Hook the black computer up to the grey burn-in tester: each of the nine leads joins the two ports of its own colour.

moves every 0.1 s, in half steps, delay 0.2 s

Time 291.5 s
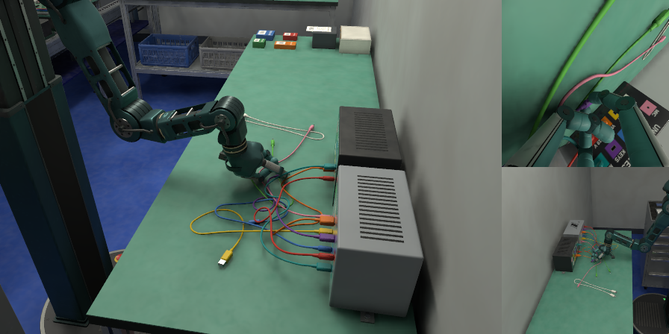C534 R515656473571565528560424524024t500529607i513507651m485509652e424620483

R497502501
R497500501
hold
hold
hold
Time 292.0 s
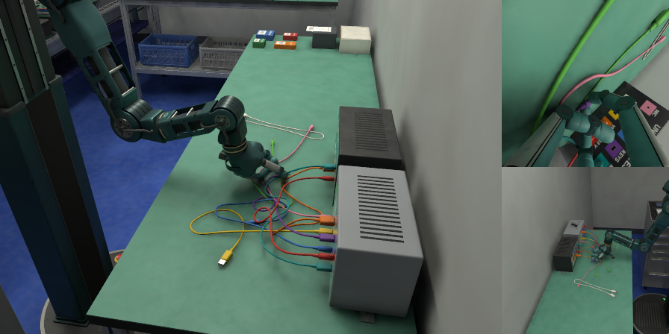C534 R515656473571565528560424524024t500529607i512507651m485509652e424620483

R500494500
R500486500
R496482495
R491484492
R480492483
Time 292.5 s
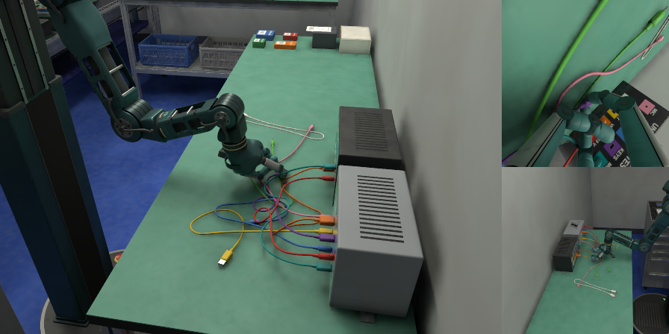C534 R514654473570565528561424525024t500530607i512507651m485509652e424620483

R468498475500498500500
R465500473500496500500
R467500474
R477500481500498500500
R489502491
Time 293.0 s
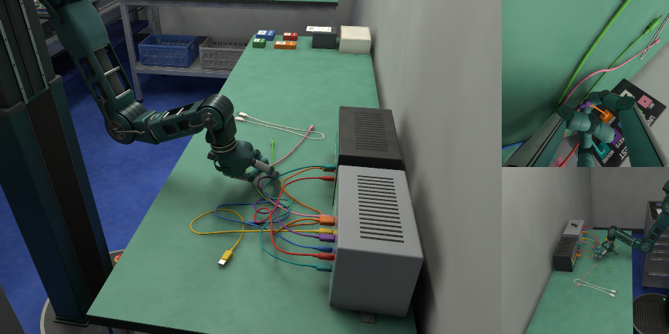C534 R508653468570565529560424526024t500529607i512507651m485509652e421621482

R498514496
R500528500
R500524500
R500512500
Ri502501503m502499501
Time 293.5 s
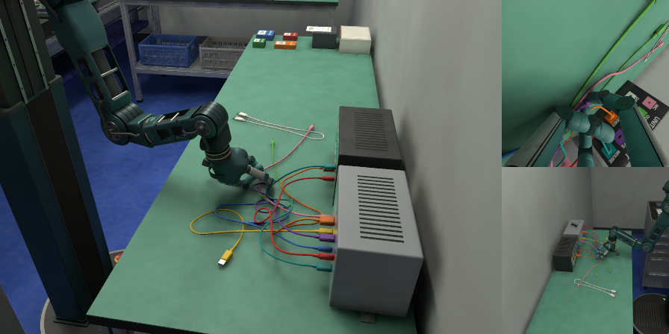C534 R505656466570565530560424526024t500529607i513507651m485509652e418621482

Ri503502504m503498501
R499506502i504502505m504498501
R501504503m506496499
Ri502501502m507496497
Ri499500499m508495495
